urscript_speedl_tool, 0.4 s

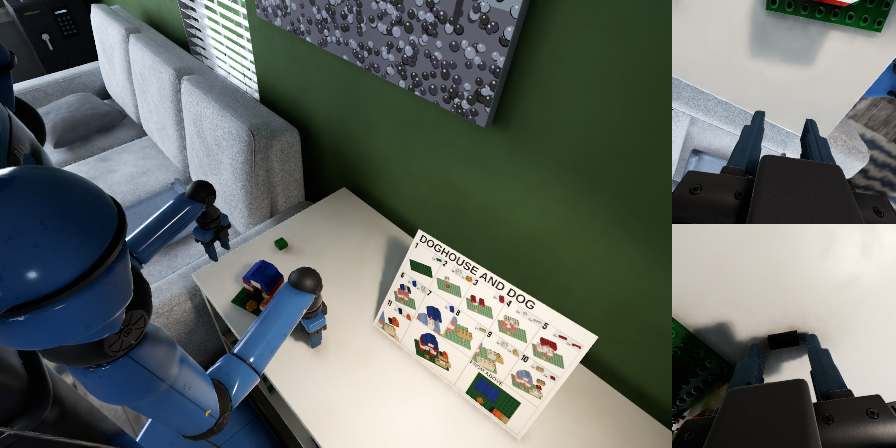R -71 957 524, 0 100 -1, 53 -1 -85, 47. L -348 905 766, -1 100 0, -51 0 -86, 41. Base. Camera 978, 0 72 70, 100 0 0

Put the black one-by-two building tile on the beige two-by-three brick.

speedl(in_tool([-0.001, 0.000, 0.017, 0.00, 0.00, 0.00]), a=5) # right
rq_move(126) # right
speedl(in_tool([0.000, 0.000, 0.000, 0.00, 0.00, 0.00]), a=5) # left
rq_move(145) # left
set_base([0.000, 0.000, 0.000])
